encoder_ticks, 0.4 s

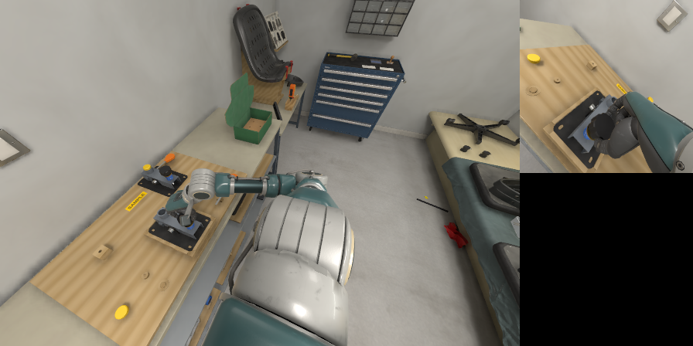R joints -7 51 -5 123 41 -62 14, 444 -250 169, 4 2 -100, 96 27 4, 29, tips 14 16 124, 14 75 125, 7 45 63, -10 42 56, -22 41 51. Torso joints 811. Base. Head -68 49. Camera 80 -78 750, 24 -61 -75, -93 -37 0
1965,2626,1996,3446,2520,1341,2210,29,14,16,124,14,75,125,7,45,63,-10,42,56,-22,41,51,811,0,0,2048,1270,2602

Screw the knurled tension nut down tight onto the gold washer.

1962,2620,1990,3437,2512,1352,2205,14,16,31,122,16,61,123,7,45,63,-10,42,56,-21,41,52,811,0,0,2048,1270,2602
